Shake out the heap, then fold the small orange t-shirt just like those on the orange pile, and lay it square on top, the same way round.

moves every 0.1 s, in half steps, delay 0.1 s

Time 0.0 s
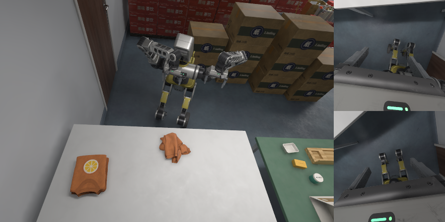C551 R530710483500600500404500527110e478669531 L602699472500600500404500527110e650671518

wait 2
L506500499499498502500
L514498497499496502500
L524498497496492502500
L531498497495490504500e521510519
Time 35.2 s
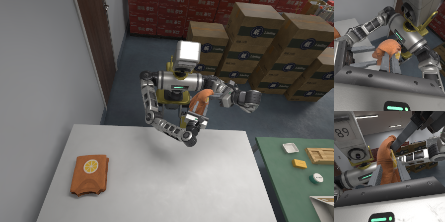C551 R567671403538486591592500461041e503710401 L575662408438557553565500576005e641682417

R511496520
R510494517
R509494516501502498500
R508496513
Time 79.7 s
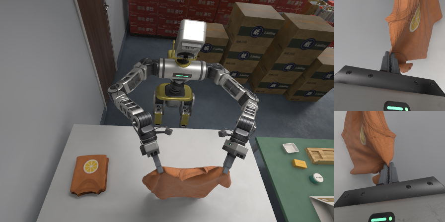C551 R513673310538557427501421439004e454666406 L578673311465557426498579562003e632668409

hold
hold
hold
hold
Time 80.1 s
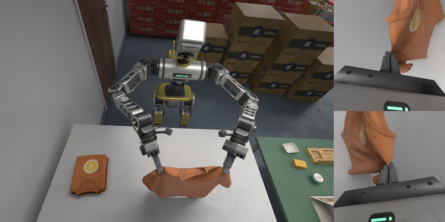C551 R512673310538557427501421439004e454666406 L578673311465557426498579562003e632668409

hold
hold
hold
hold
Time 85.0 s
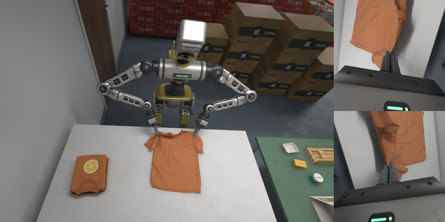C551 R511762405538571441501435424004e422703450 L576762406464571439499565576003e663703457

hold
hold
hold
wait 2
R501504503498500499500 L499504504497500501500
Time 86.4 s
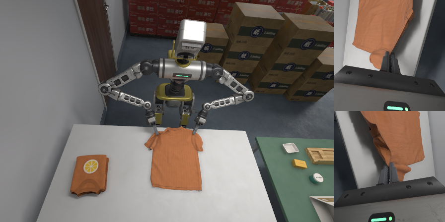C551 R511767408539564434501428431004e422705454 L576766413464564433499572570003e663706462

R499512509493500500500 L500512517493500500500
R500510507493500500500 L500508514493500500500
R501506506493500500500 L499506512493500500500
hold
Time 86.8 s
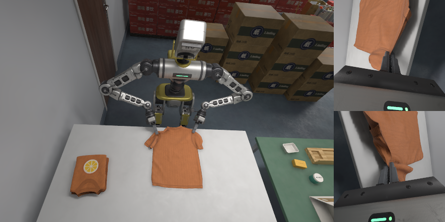C551 R511769410539560431501424435004e423708456 L576769416464561429499576566003e662709465

hold
R498500499 L500500500
hold
hold
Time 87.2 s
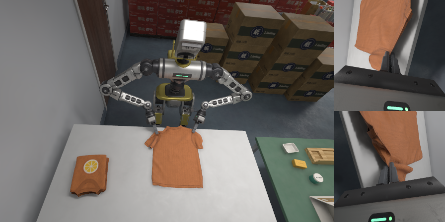C551 R510769410539560430501424435004e423708456 L576769417464560429499576565003e662709466

hold
hold
hold
L500500500500500500505
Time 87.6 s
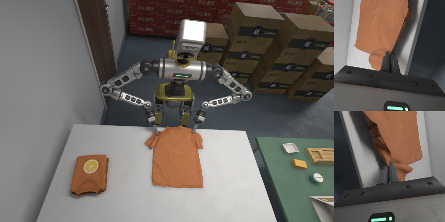C551 R510769410539560430501424435004e423708456 L576769417464560429499576565003e662709466

R500500500500500500504
R500500500499500502508 L500500500498500499506
hold
R500500500500500500506 L499498502500500500507
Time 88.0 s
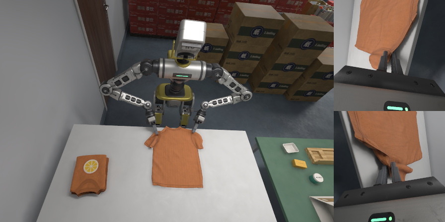C551 R510769410539560430501423436012e423708456 L576769417464560428499577564012e662709466

R500498500
R499496502 L501498503
R497494508501496498500 L503494507501502503500
R495490514503494495503 L505490513504506505500
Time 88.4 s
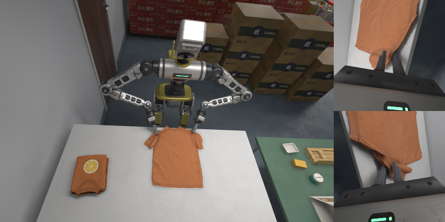C551 R510769410539560430501423436018e423708456 L576769417464560428499577564019e662709466

R491486520505492493500 L510486521505506506500
R486482524505492493500 L513482524504506508503
R482482522505494493500 L517482521504508508500
R481482516506494495500 L519482515505508506500
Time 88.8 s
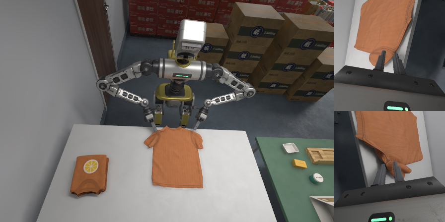C551 R508765414545560434502426433021e419702459 L578765422457560432498574567022e665703469

R478486507516494494500 L523486506515506506500
R472490498526494494503 L528490498525504505500
R466492493531496494500 L536492491531504504500
R461490493531496494500 L539492486531504504503
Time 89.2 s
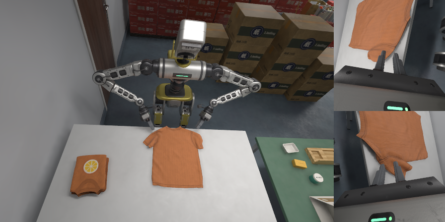C551 R502763415551567445502436423024e415691462 L584763423452567443498564577022e670691471

R465492495527496497500 L535492485525504505500
R470494494521498498500 L529494486521502505500
R473496493519498496500 L527496489519502504500
R474494492518498498500 L525494488519502504500
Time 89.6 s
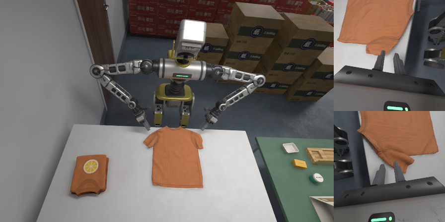C551 R495761414553574459502451413024e413681465 L591761420448574457498549587025e672680472

R479494492517500497500 L522494489518500503500
R480496494517500497500 L521494488517502504500
R480496494518498498503 L522494489518502503500
R478490490522498500500 L523490484520500499500
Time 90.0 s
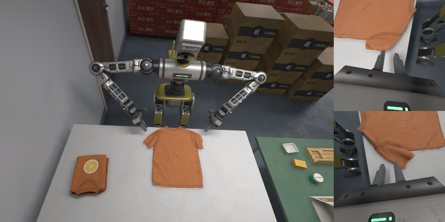C551 R490760412555578469502462407024e412678466 L596760417446577467498538593025e672677473

R475486487523500506500 L525488481523500494503
R474484485523502509500 L526484477523500492500
R474484482524502512500 L527482475524498490500
R475484480524502512500 L525484474524498490500
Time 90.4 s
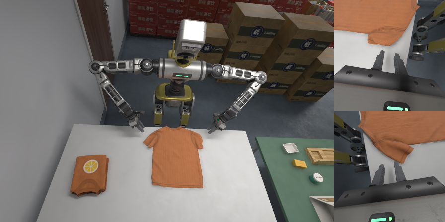C551 R485757409551584482503478402027e412677465 L602757413450584480499522597028e672677472

R478484480522502510503 L523486474524498490500
R483486483522502510500 L518488478524498490500
R488488486522502510500 L513490485521498490503
R492492490515502506500 L507492490513498495500
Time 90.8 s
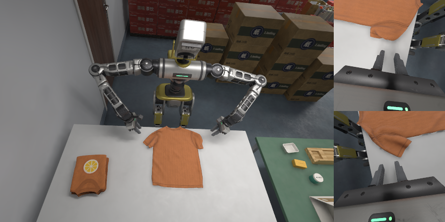C551 R480753405544590497502495400030e413679460 L606753407456590495499504600028e671680466

R497498498506500502500
L500500500501500498500
hold
hold
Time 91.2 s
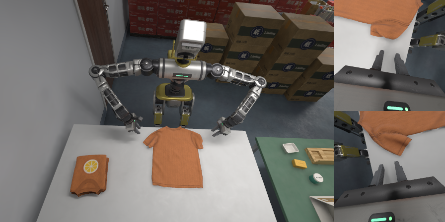C551 R480753404542591501502500400030e414680457 L607753407458591499498500600031e671682463

hold
hold
B508500500
B523500500
R501502496 B539500500
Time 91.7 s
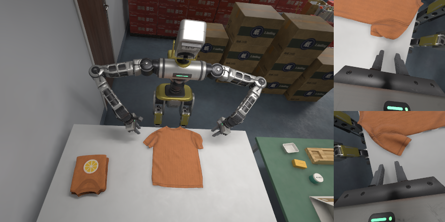C551 R480753404542591501502500400030e414680456 L607753406458591499498500600031e670682462

B547500500
B546500500
B536500500
B520500500
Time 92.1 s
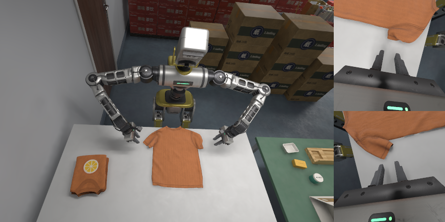C551 R480753385542591501502500400030e414680438 L607753387458591499498500600031e671682444

hold
hold
hold
hold
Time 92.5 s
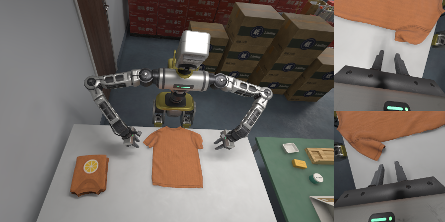C551 R480753380542591501502500400030e414680433 L607753383458591499498500600031e671682439

hold
hold
R518494488500512500500 L498494506505488496500
R537490475500524500500 L498490510508476491500
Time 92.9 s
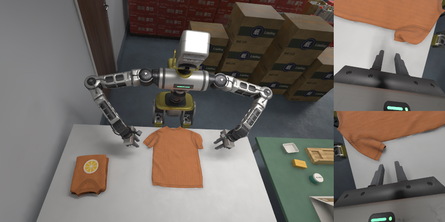C551 R480753380542591501502500400030e414680433 L607753383458591499498500600031e671682439

R552486468500530500500 L497488515510472490500
R557486464500530500500 L496486517510472490503
R562484460500530500500 L495484518511472488500
R567484456500530500500 L494482520512472489500
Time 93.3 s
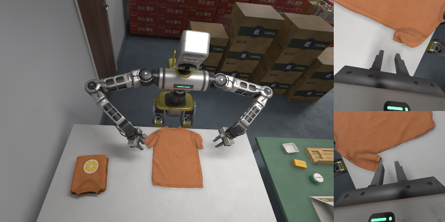C551 R490750374541591492482500402030e417683426 L607750386465594498479494598034e671681440

R571482454500530500500 L492482521511472491500
R572482455500530500500 L494484523511470491500
R575482455498532499500 L494484523510470490500
R575484455498532499500e556514427 L492484521511472488500
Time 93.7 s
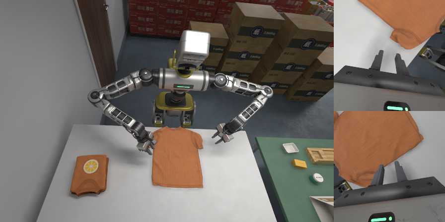C551 R505747364538591484461500408030e424688412 L605747390472596499458489590034e671680440

R574484457501530498500 L491484520512472489500
R574486457501530498503 L490486518511472491503
R573488461500530500500 L490488518511472491500
R568488465500530500500 L491488516511472491500
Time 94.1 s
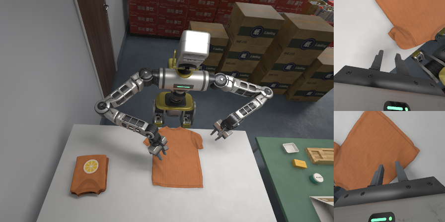C551 R522743355534591475441500419033e437691397 L603743395480598502438486578035e671681438

R567488466500528500500 L491490513511474491500
R566490468498528499500 L488492514510474490500
R569492468498526499500 L488492514508476491500
R572492467500526500500e582500462 L486492512508476491500
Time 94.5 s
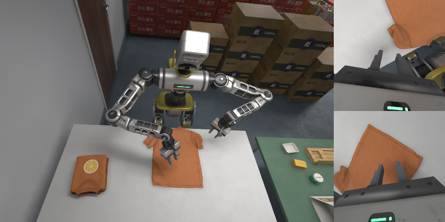C551 R537741347528591468425500434033e452693386 L601741398487599506423486562037e670683433

R573492468500526500500e587494466 L484492513510476492500
R573492468500526500500e588492471 L484494513511474491500
R572492470500526500500 L484494513510474490500
R571492471498526499500 L484492513508476491500
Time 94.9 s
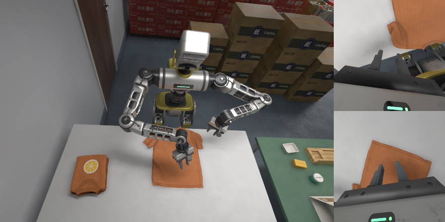C551 R553739340521591464414500450033e471693379 L598739400491599511412487546037e667686427

R570494473498526499500 L485492511510476492500
R567494474500526500500 L485494511510476492500
R564494474500526500500 L484496509510476490500
R558494477498524499500 L484496509510476490500
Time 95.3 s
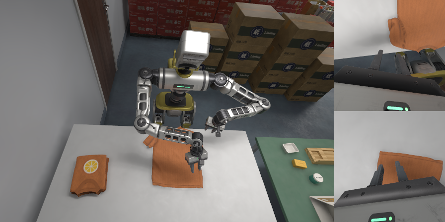C551 R568738334513591461405500468033e491692377 L595738403495598517404490528037e664688420

R551494479498524499500 L485496507510474492500e486502475
R544496482500526500500 L488496506510474492500
R538498487500526500500 L491498506508476491500
R528498491498524499500 L493498503508478491500
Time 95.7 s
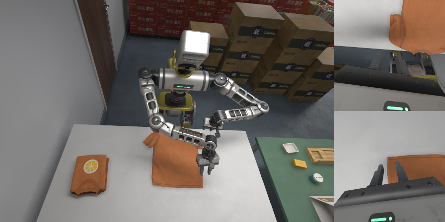C551 R579737330506591459401500486033e509689380 L591737405498597524400496509037e661690415

R513498495498514499500 L494500501506486495500
R504500498 L497500501
hold
R500500500500500500500
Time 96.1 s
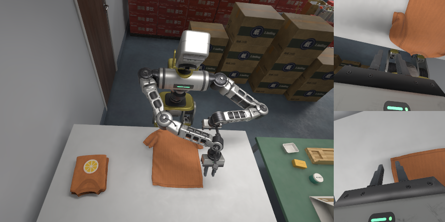C551 R583737329501591458400500498033e517688382 L590737405500596528400500498037e659690412

hold
hold
R500508500e500504500 L500508500e502506501
R500522500e500518500 L500524500e502522501
R500538500e500534500 L500540500e502536501
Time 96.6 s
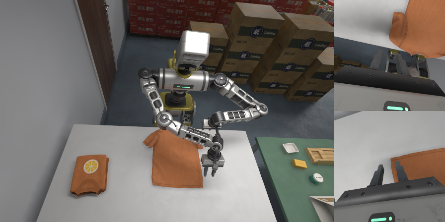C551 R583738329501591458400500498033e517688382 L590738405499596528400500498037e659691412

R500550500e502544501 L500550500e501544503
R500544500e502540501 L500542500e502538501
R500536500e500536500 L500536500e500536500
R500534500e500536500 L500536500e500536500
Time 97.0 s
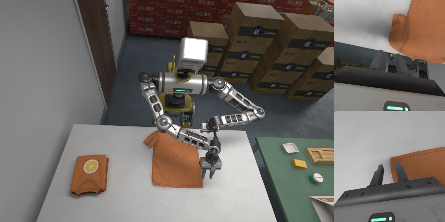C551 R583747329501591458400500498033e517696383 L590748405499596528400500498037e659699413

R500534500e500534500 L500534500e500534500
R500534500e500532500 L500532500e500532500
R500530500e501532498 L500530500e500532500
R500534500e500534500 L500534500e500534500
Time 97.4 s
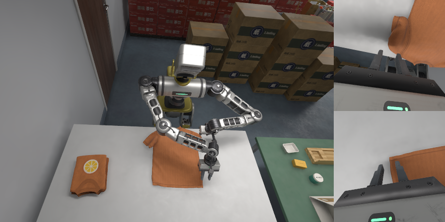C551 R583755329501591458400500498033e517704383 L590755405499596528400500498037e659707413

R500532500e500534500 L500532500e500534500
R500528500e501530498 L500528500e501532498
R500518500e499524497 L500518500e499524497
L500506500
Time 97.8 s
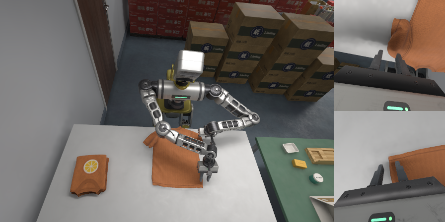C551 R583762329501591458400500498033e517711383 L590762405499596528400500498037e659714413

hold
hold
R500502500
hold
R500504500499500502500 L500504500
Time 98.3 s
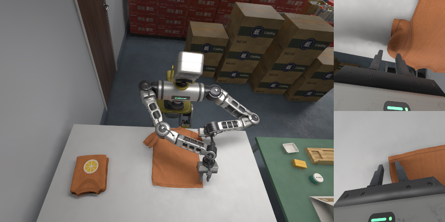C551 R583762329501591458400500498033e517712382 L590762405499596528400500498037e659715412

R499510497 L500510500499500502500
R499518497501500503500 L500518500499498504500
R498522496501500503500 L501522503
R501524496501500503500 L501524503499500504500
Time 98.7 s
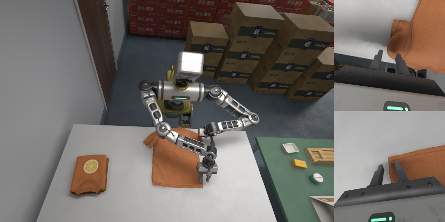C551 R583764328500591458400499498033e518713383 L590764405498596527400498498037e660716414

R501526496501500503500 L499524502
R499526497499500504500 L500526500501500503500
R498524496 L500524500499500504500
R498520496501500503500 L500520500499500504500
